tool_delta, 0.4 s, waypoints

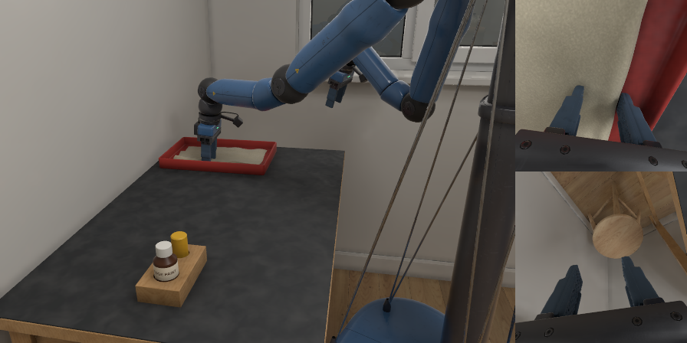R 270 394 1590, -19 95 23, -59 8 -81, 54. L -165 511 1338, -9 99 6, -21 4 -98, 46. Base. Camera 531, -1 39 92, 100 2 0

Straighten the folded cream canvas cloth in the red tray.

R499500501500500500500 L501506504499499500481 B499500500
